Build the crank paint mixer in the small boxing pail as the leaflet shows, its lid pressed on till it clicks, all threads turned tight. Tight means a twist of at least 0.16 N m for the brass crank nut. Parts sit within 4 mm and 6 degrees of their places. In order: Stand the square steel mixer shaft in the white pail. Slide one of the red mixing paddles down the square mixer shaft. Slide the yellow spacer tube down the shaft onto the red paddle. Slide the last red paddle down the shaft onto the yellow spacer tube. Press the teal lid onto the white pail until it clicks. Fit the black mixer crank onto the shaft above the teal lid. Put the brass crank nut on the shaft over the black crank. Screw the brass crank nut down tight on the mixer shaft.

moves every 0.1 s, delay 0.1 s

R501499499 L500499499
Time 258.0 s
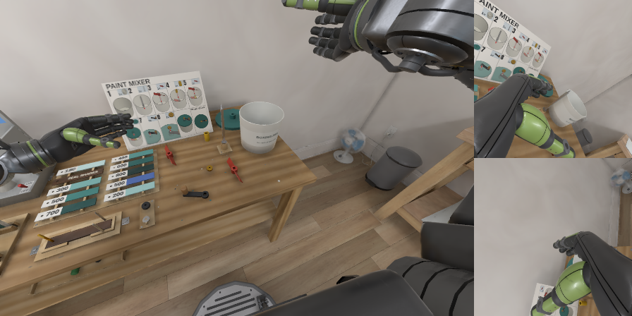C546 R529506347434500575571532563096t515488623i521606624m504606625r487607622l472604602e610531298 L429559332596514523524496403096t515512623i521394624m504394625r487393622l472396602e376588231

R501496499 L500496499
R501490499e500491500 L501489499e500491500
R500482498e500482500 L501481499e500482499
R500475498e499477500 L500475499e500477500
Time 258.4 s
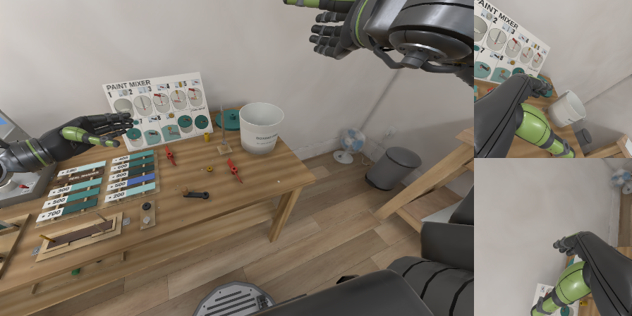C546 R529506347434500575571532563096t515488623i521606624m504606625r487607622l472604602e610530298 L429558332596514523524496403096t515512623i521394624m504394625r487393622l472396602e376588231

R500474499e499477501 L500475499e499478501
R501477499e499479500 L501477498e500479500
R501479498e500480500 L501478498e500479500
R501479498e500480500 L500478499e500480500
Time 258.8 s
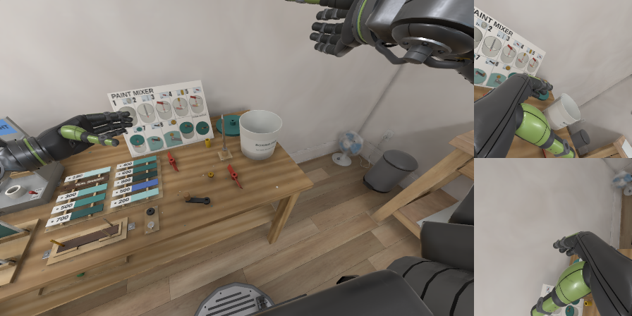C546 R530505347434500575571532562096t515488623i521606624m504606625r487607622l472604602e609530298 L429557332596514523524496403096t515512623i521394624m504394625r487393622l472396602e376587231

R500483498e501482500 L500483499e501482499
Re502488499 L501492499e501489498
R500498499 L501498499
hold
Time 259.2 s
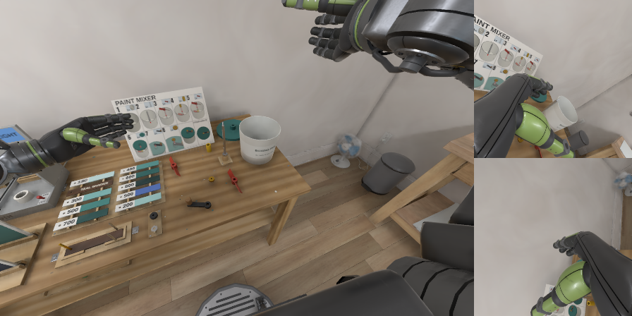C546 R529507347434501575571532562096t515488623i521606624m504606625r487607622l472604602e610531298 L429559332596514523524496403096t515512623i521394624m504394625r487393622l472396602e376588230

hold
hold
hold
hold
Li501500500m501500500r500516501l500505502
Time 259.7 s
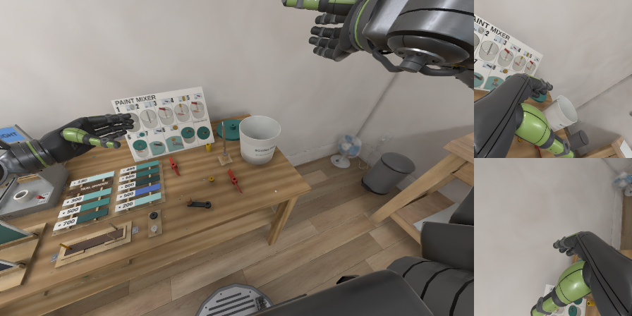C546 R529506347434500575571532562096t515488623i521606624m504606625r487607622l472604602e610530298 L429559332596514523524496403096t515512623i521394624m504394625r487393622l472396602e376588230

Li502500500r500543492l502529507
Lm502500500r502562465l506558491
Li502500500r503549448l507559463
Lr503523457l505534455
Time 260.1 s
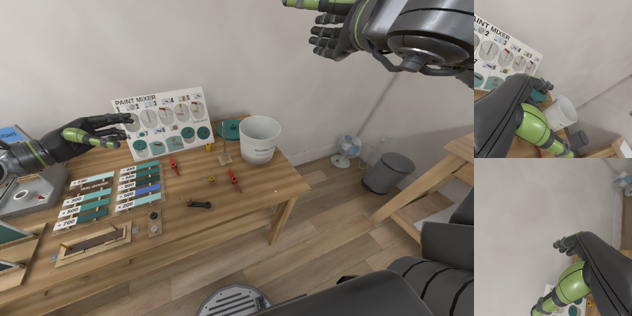C546 R529506347434500575571532562096t515488623i521606624m504606625r487607622l472604602e610530298 L429559332596514523524496403096t515512623i523395624m506394625r489456590l478453595e376588230

Lr501504479l501507468
Ll500499487
Lr500500496l500500494
hold
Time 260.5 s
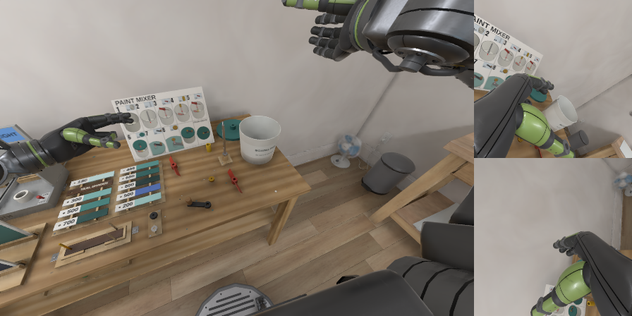C546 R529506347434500575571532562096t515488623i521606624m504606625r487607622l472604602e610530298 L429559332596514523524496403096t515512623i524395624m506394625r490460569l479461562e376588230

Ri501500500m501500500r500484501l500495502
Ri502500500r500456492l502471507
Rm502500500r502438465l506442491
Ri502500500r503452448l507441463
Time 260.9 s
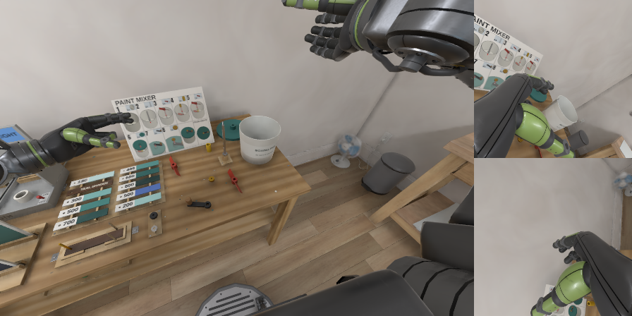C546 R529506347434500575571532562096t515488623i523605624m505606625r488562612l474573608e610530298 L429559332596514523524496403096t515512623i524395624m506394625r490460567l478461559e376588230

Rr503477457l505466455
Rr501496479l501493468
Rl500501487
Rr500501496l500500494 Lt500497501i500504501m500503500
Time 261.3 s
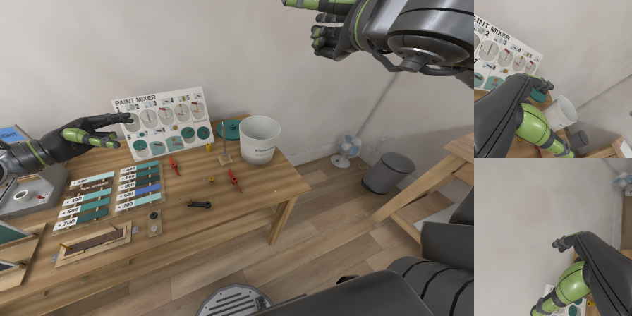C546 R529506347434500575571532562096t515488623i524605624m506606625r490540570l478539563e610530298 L429559332596514523524496403096t515512623i524395624m506394625r490460567l478461559e376588230

L502500499500499504500t500495501i500505501m500505500
Rr500500498 L504501498499497510500i500507501m500505500
Rr500500499 L505502498498497513500t500494501i500505500m500505500
L505503498498497513500t500494500i500505500m500505500
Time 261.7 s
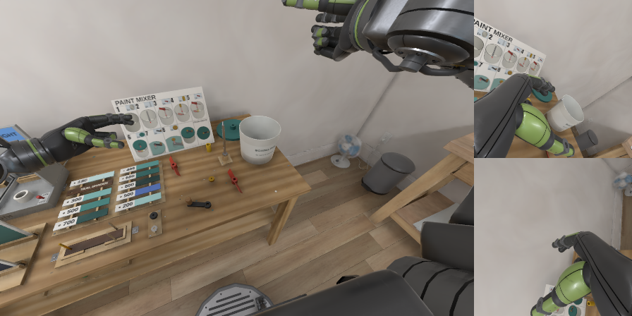C546 R529506347434500575571532562096t515488623i524605624m506606625r490540567l478539559e610530298 L430560332593526526527497404091t515507624i524402626m506399625r490460567l478461559e374584230

L506503498499496513500t500494500i500504500m500505500
L506503498498496513500t500493500i500505500m500508500
L506503499498497513500i500505500m500505500
L505503499498497513500t500495500i500504500m500508500
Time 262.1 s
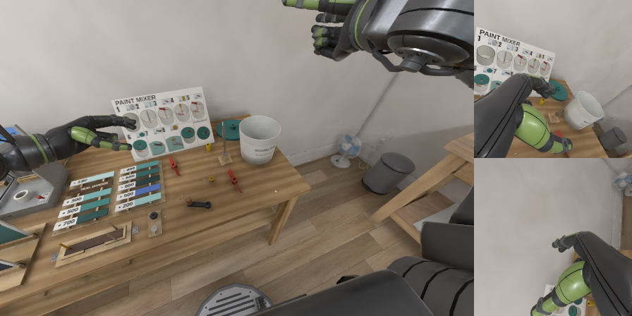C546 R529506347434500575571532562096t515488623i524605624m506606625r490540566l478539559e610530298 L432562332586542530533500405078t515499624i524407625m506406625r490460567l478461559e372580231

L506503499498497513500t500495500i500505500
L506503498497497513500t500492500i500508500m500508500
L506504498497496513500t500497500i500502500m500501500
L507504499497496514500t500486499i500506500m500507499r500499498l501499498
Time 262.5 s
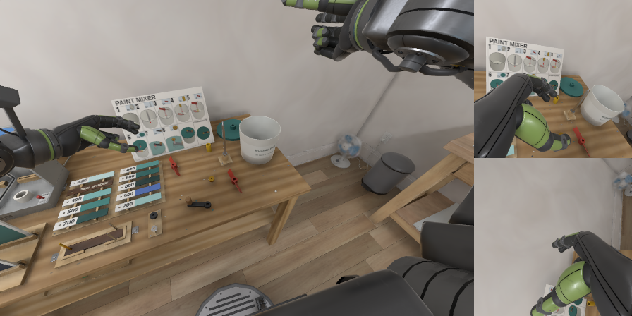C546 R529506347434500575571532562096t515488623i524605624m506606625r490540566l478539559e610530298 L434566332572562532538504408062t515492624i524415625m506415625r490460567l478461559e372576237

L508504499497496515500t500494500i500505500m500505500r500499500l501500500
L508504499496496516500t500494500i500508500m500508500
L509506499494495519500t500497501l500500501
L512508500493494523500t500497500i500505500m500505500
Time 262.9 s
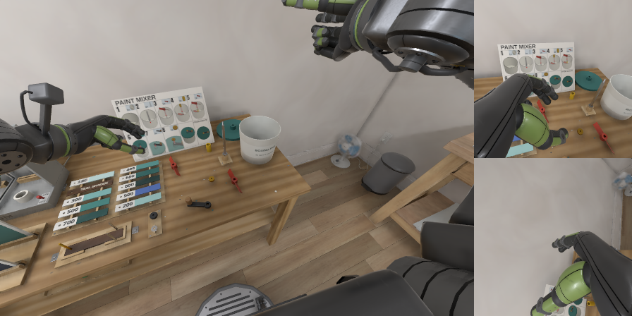C546 R529506347434500575571532562096t515488623i524605624m506606625r490540566l478539559e610530298 L436568332555577532542508410049t515485624i524421626m506421625r490459566l479461559e374574244

L511507500494494521500t500497500i500504500m500504500
L508505499495495516500t500495499i500504500r500500499
L504503498497498510500t500499500i500501500
hold
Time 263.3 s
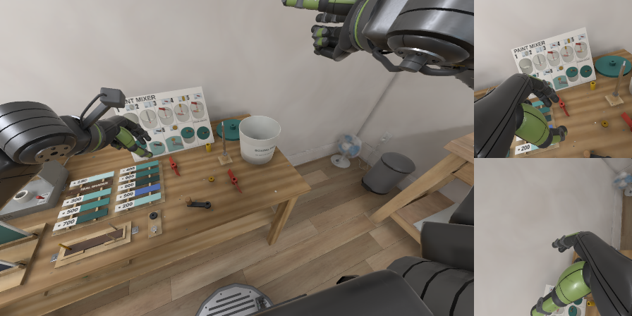C546 R529506347434500575571532562096t515488623i524605624m506606625r490540566l478539559e609530297 L438572332529591528547512412040t515480624i524426626m506425625r490459566l479461559e379570259

hold
hold
hold
hold
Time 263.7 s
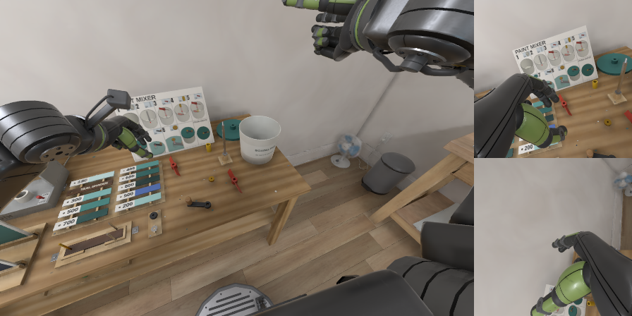C546 R529506347434500575571532562096t515488623i524605624m506606625r490540566l478539559e610530298 L438572332528592528546513412040t515481624i524425626m506426625r490459566l479461559e380569261

hold
L501498498
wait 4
R499500498500499500500
R497502498498498501500
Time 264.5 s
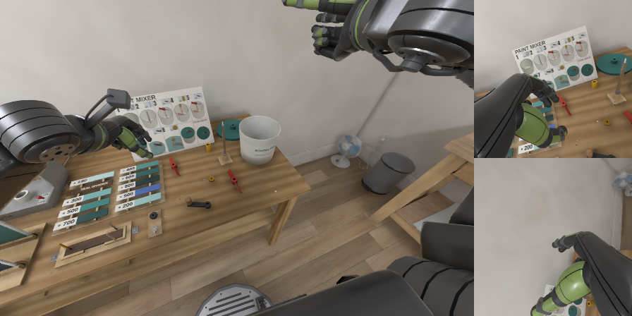C546 R529506347434500575571532563096t515488623i524605624m506606625r490540566l478539559e610530297 L439572332528592528546513412041t515481624i524425626m506426625r490459566l479461559e380569261

R494505498496496502500
R490507497495495503500
R487509496493493504500
R485511495491491505500
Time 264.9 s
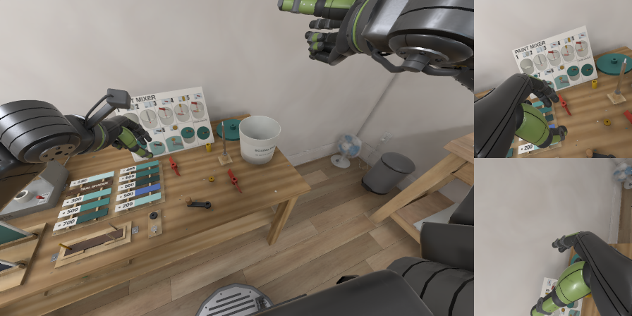C546 R527509347430502572567537564096t515488623i524605624m506606625r490540566l478539559e610531298 L439572332528592528546513412041t515481624i524425626m506426625r490459566l479461559e380569261

R483513493490490506500e502501498
R480515490488489508500e502500498
R478515487486488509500e501502500
R477515484484487510500e500504501
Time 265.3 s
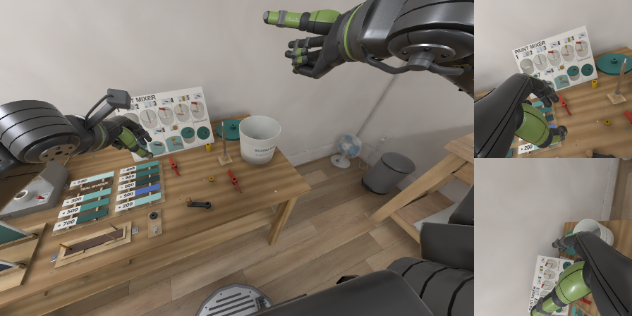C546 R519515344420506560553553566096t515488623i524605624m506606625r490540566l478539559e610532298 L439572332528592528546513412041t515481624i524425626m506426625r490459566l479461559e380569261

R475514481482486512500e500504501
R475512477480486515500e501504500
R475509474477486516500e502504500
R476505471475486517500e501504500
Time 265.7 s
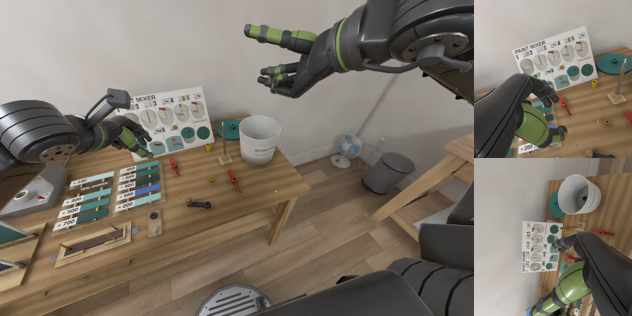C546 R507522335409503541528578556096t515488623i524605624m506606625r490540566l478539559e610533298 L439572332528592528546513412041t515481624i524425626m506426625r490459566l479461559e380569261

R477500469473487519500e502505500
R479494468471487521500e502505499
R481487468469488523500e503506499
R484481470467490523500e501506501
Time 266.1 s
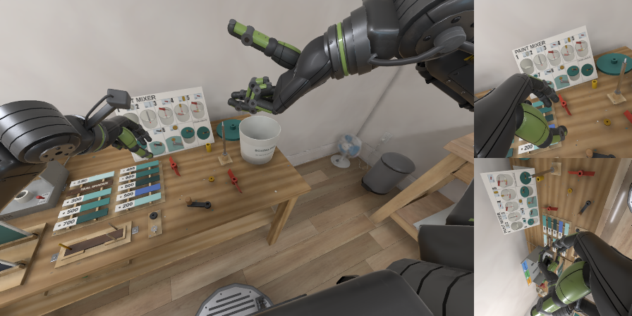C546 R496521319403487522490598514096t515488623i524605624m506606625r490540566l478539559e611535298 L439572332528592528546513412041t515481624i524425626m506426625r490459566l479461559e380569261

R488475474465491524500e500506501
R492470479463492525500e502506499
R497465486461493525500e502506499
R501462494459495525500e501506500
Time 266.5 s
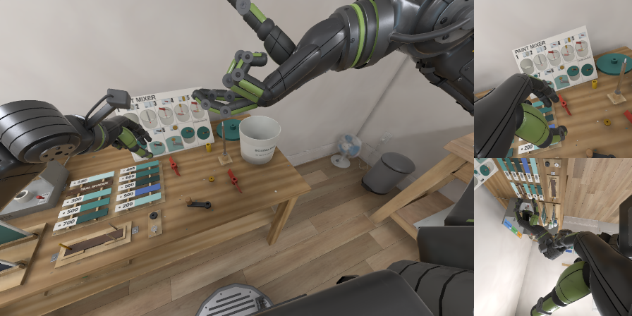C546 R492509309410465524458581459096t515488623i524605624m506606625r490540566l478539559e612537297 L439572332528592528546513412041t515481624i524425626m506426625r490459566l479461559e380569261

R504461503458497524500e501506501
R508463511457498524500e501506500
R511467520456499523500e502507500
R514472528455500522500e502507500
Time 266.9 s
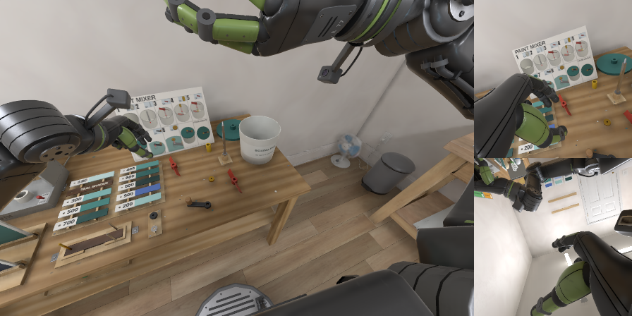C546 R495493313422459548441520422096t515488623i524605624m506606625r490540566l478539559e613539297 L439572332528592528546513412041t515481624i524425626m506426625r490459566l479461559e380569261

R516479533455501521500e501506500
R516487537454502520500
R516496539455502518500
R514506538456503516500e499506502
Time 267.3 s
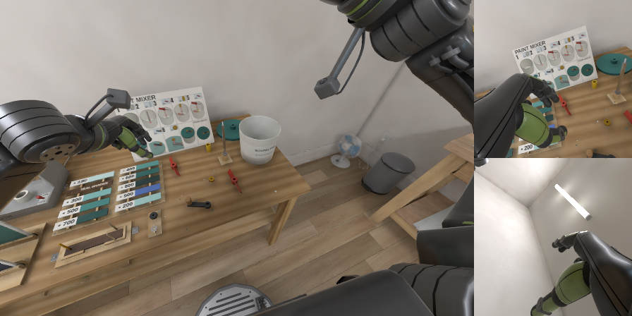C546 R502486330433481572445448435096t515488623i524605624m506606625r490540566l478539559e613541297 L439572332528592528546513412041t515481624i524425626m506426625r490459566l479461559e380569261

R511516535456503514500e498506503
R507525531456503511500e498504503
R505532525458503508500e498502502
R501539518460503505500e498503503
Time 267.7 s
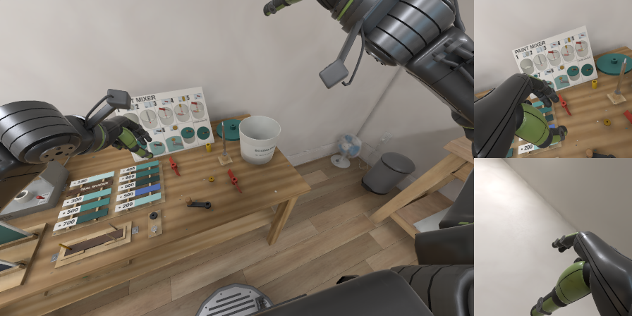C546 R506494345437515576455413480096t515488623i524605624m506606625r490540566l478539559e613543297 L439572332528592528546513412041t515481624i524425626m506426625r490459566l479461559e380569261

R499543510461504503500e496501504
R497546502463503500500e497502504
R496547496465502498500e496503505 L499499499
R496546490467502496500
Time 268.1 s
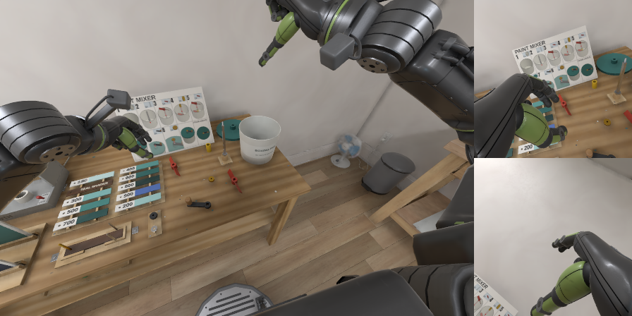C546 R506518350439558554459419541096t515488623i524605624m506606625r490540566l478539559e612545299 L439572332528592528546513412041t515481624i524425626m506426625r490459566l479461559e380569260

R496544484470501494500
R498540481473501493500
R499536479476500492500
R500532478479500492500
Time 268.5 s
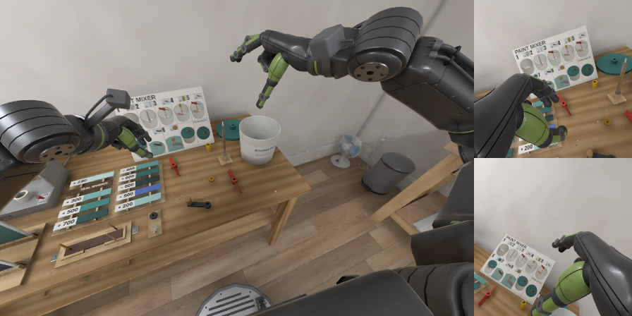C546 R505536343445579527455445570096t515488623i524605624m506606625r490540566l478539559e611545300 L438572332528592528546513412041t515481624i524425626m506426625r490459566l479461559e380569260

R502527478481500492500
R503523479484499493500e495504505
R503518482487499494500e497504504
R502514485489499495500
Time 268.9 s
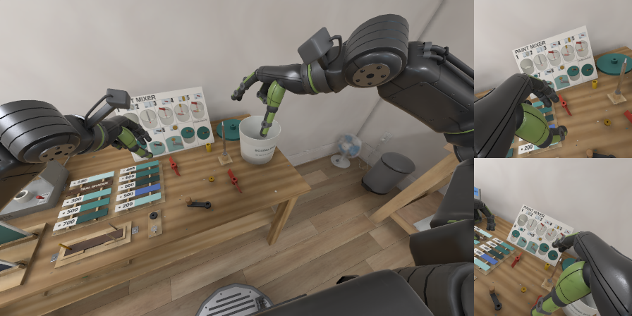C546 R506551332456590500449475582096t515488623i524605624m506606625r490540566l478539559e610546302 L438572332528592528546513412041t515481624i524425626m506426625r490459566l479461559e380569260

R502509488493500496500
R502506491495500497500
R501502495
R500500498
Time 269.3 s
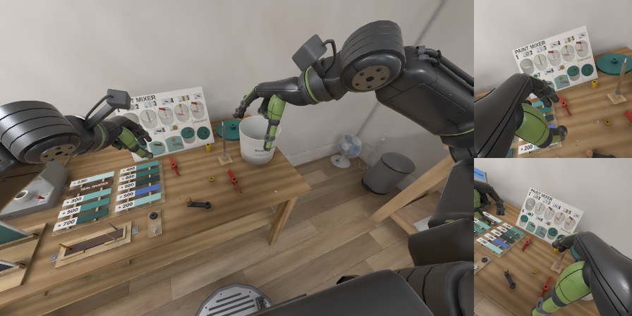C546 R508555328461592490448487584096t515488623i524605624m506606625r490540566l478539559e610546302 L439572332528592528546513412041t515481624i524425626m506426625r490459566l479461559e380569260

hold
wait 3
R500498498
R500498497
hold
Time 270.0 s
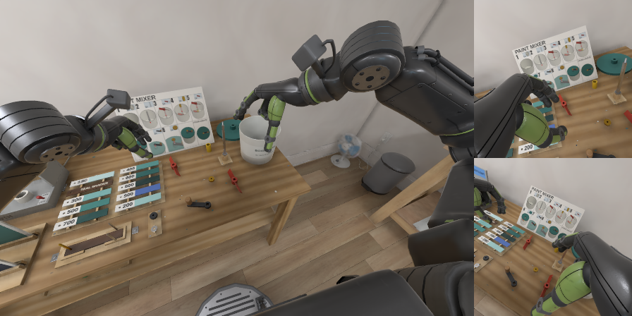C546 R508555327461592490448487584096t515488623i524605624m506606625r490540566l478539559e610545302 L438572332528592528546513412041t515481624i524425626m506426625r490459566l479461559e380569260

hold
L506503511501500496500i500501500
L512508524503501492500t500499500
L516512533503502490500t500495499i500503499m500502499
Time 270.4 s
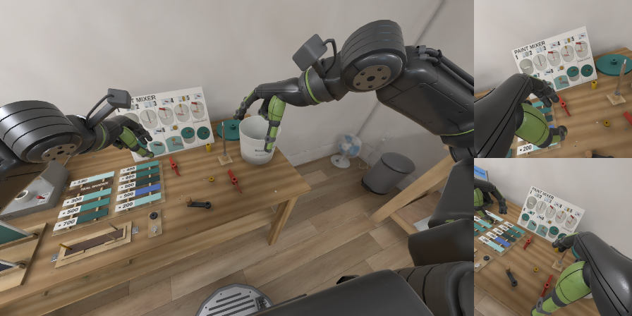C546 R508555327461592490448487584096t515488623i524605624m506606625r490540566l478539559e610545302 L440573336532590529546512412040t515481625i524426626m506426625r490459566l479461559e382572263

L518513538504502488500t500499500i500501500m501500500
L520514541504502487500t500496500i500503500m500502500
L520514541505502487500t500500501i500500501
L520514541505502487500t500496500i500502500e520516514
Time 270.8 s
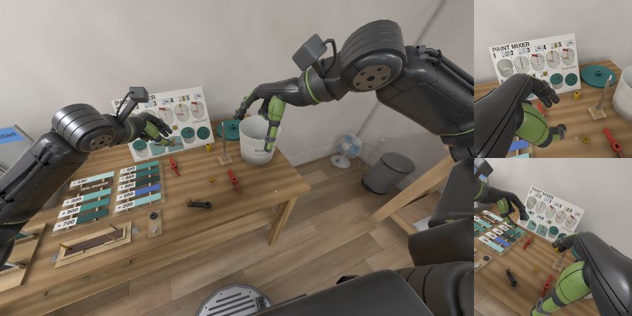C546 R508555327461592490448487584096t515488623i524605624m506606625r490540566l478539559e610545302 L448578351546583531545508411037t515479624i524428625m506426625r490459566l479461559e387578267

L519514541504503487500t500499500m500500501
L519513541504503487500t500501500i500500499m500501501
L520514541504502486500t500502500m500501500
L520515541504502486500i500499500
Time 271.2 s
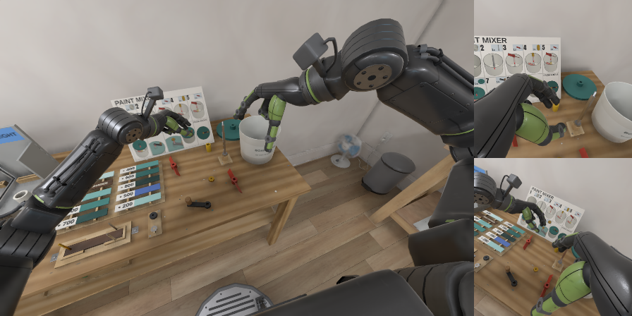C546 R508555327461592490448487584096t515488623i524605624m506606625r490540566l478539559e609545302 L457584369563570533542505409033t515476625i524429625m506428626r490459566l479461559e397584274

L520514541504502487500
L519513540504501487500
L517513537504501488500
L511514525503501492500
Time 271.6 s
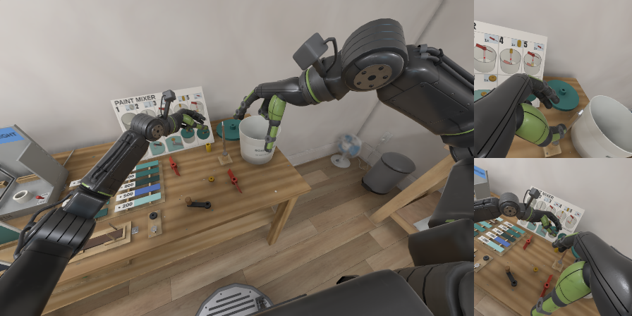C546 R508555327461592490448487584096t515488623i524605624m506606625r490540566l478539559e609545301 L467590388577555533539501408035t515478625i524428625m506429625r490459566l479461559e411588281

L505513513502500495500
R498498498500500499500 L501507504
hold
L499499499
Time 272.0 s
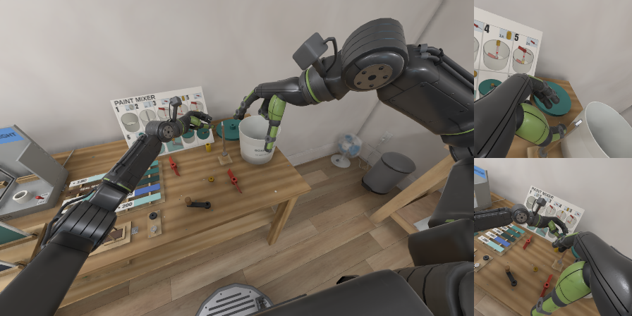C546 R507555327462592490448487584096t515488623i524605624m506606625r490540566l478539559e609545302 L470596396582547534538500408035t515478625i524428625m506429625r490459566l479461559e418588284

hold
hold
hold
hold
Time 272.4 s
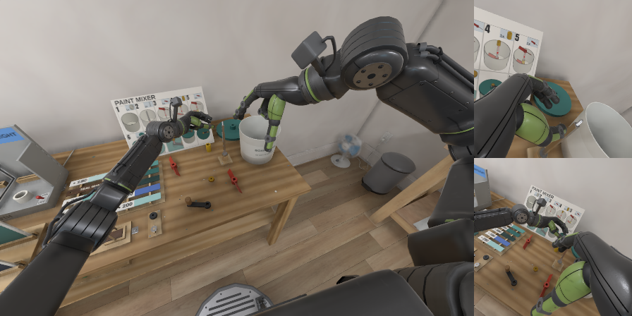C546 R507555327462592490448487584096t515488623i524605624m506606625r490540566l478539559e609545302 L471596396582547534538500408035t515478625i524428625m506429625r490459566l479461559e418588285

L499498497
L499497497
hold
hold
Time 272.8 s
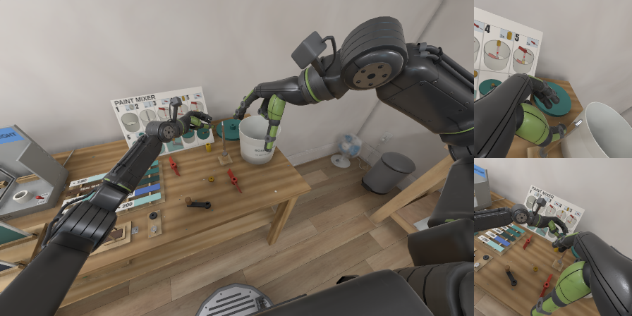C546 R507555327462592490448488584096t515488623i524605624m506606625r490540566l478539559e609545302 L471596396582547534538500408035t515478625i524428625m506429625r490459566l479461559e418588284

hold
L510504495500498500500
L521509492500496500500t500497500i500503500m500503500
L523510494500496500500t500495499i500502500m500502500e512508499
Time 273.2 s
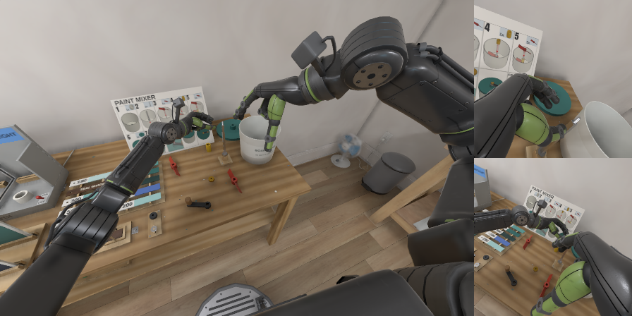C546 R507555327462592490448488584096t515488623i524605624m506606625r490540566l478539559e609545302 L474597395581547536540500408035t515478625i524428625m506429625r490459566l479461559e419589284

L517507498t500495500i500504500m500504500
L512506501t500498500i500501500m501500500
L509507502t500495499i500503499m500503499r500500499l500500499
L504503501t500498500i500501500m500501500r499500500l500501500
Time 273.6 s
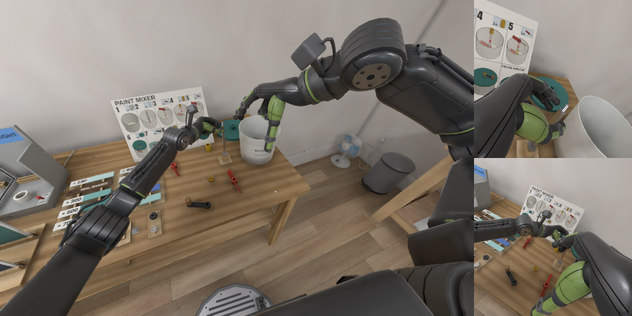C546 R507555327462592490448487584096t515488623i524605624m506606625r490540566l478539559e609545302 L481601395580547538543500410027t515473624i524432625m506432625r490459566l479461559e423592284

Lt500493498i500503499m500504499r500500499l500500499
Lt499500500i500499500m500500501r500500501l500500501
Lt500495499i500502500m500502500r500500499l500500499
Lt500500501i500502501m500504501r500500501l500500501
Lt500499501
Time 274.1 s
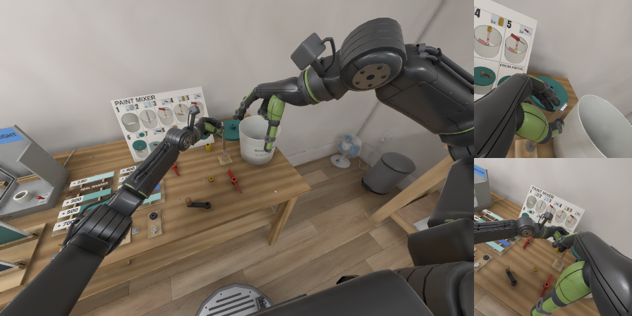C546 R507555327462592490448487584096t515488623i524605624m506606625r490540566l478539559e609545302 L482602396580547538543500410019t515468623i524434625m506434625r490460565l479461559e425592285

Lt500499501i500504500m500505500
Lt500497501i500505500m500505500
Lt500496500i500505500m500505500
Lt500496500i500505500m500505500
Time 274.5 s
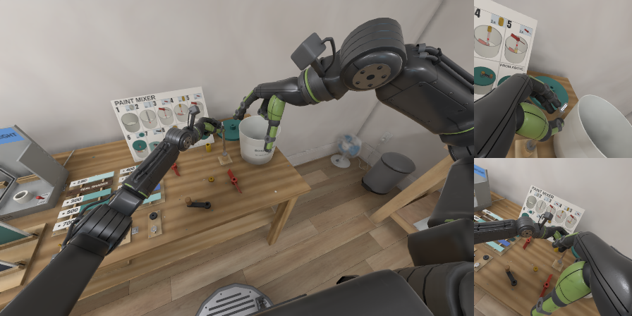C546 R507555327462592490448487584096t515488623i524605624m506606625r490540566l478539559e609545302 L482602396580547538543500410013t515467624i524438625m506440625r490460566l478461560e425592285

Lt500495500i500505500m500506500
Lt499500500i500505500m500500499
Lt500500499i500505500
Lt500494498i500501499m500504498
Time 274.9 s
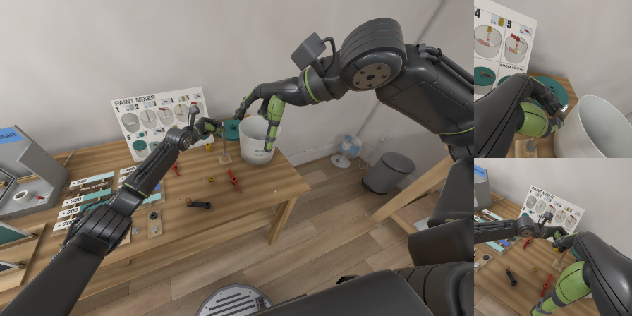C546 R507555327462592490448487584096t515488623i524605624m506606625r490540566l478539559e609545302 L482602396580547538543500410007t515465625i524443626m506443626r490460566l478461560e425592285

Lt501487496i499503498m500507498r500500498l501500498
Lt502482494i498505497m499509497r500500497
Li498507498l501500497
L500498499t501484495i498508497r500500497l501500497
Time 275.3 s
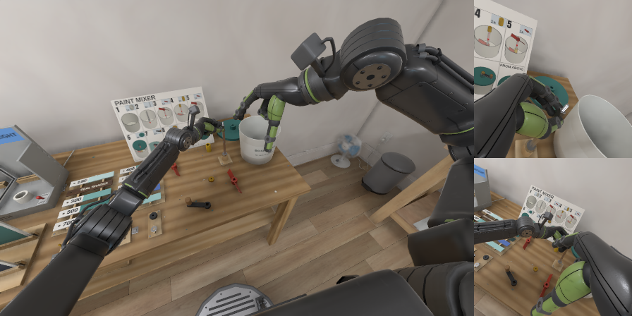C546 R507555327462592490448487584096t515488623i524605624m506606625r490540566l478539559e609545302 L481602396580547538543500410004t515464624i524443625m506445625r490460564l479461558e425592285

L500493499t502485495r500500497
L500488498m500508497r500500497l500500498
L499488498r500500497l500500498
L499494498
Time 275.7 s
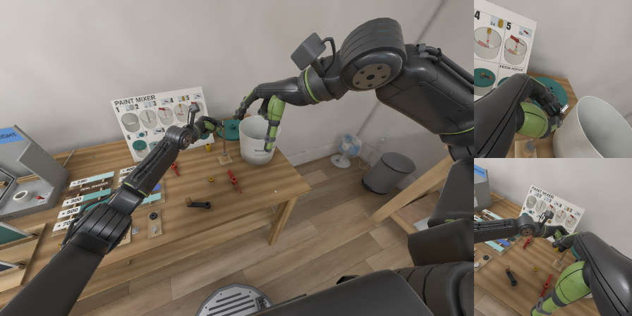C546 R507555327462592490448488584096t515488623i524605624m506606625r490540566l478539559e609545302 L482600396580547538543500410004t514463624i523443625m506445625r490460561l479461555e425591285

Lr500499497l500499498
hold
hold
L500501498m499508496r499499498l500499499
L500504498
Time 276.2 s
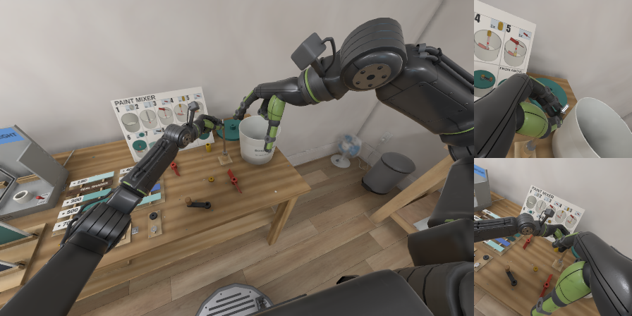C546 R507555327462592490448487584096t515488623i524605624m506606625r490540566l478539559e609545302 L482599396580547538543500410004t515463624i523443625m506445626r491459558l479460553e425591285

L499506498
L499506498t502489497i499506498m500506497r500499499
Lt501496499i500502499m500502499r501500500
Lt500501500i500499500m500499500
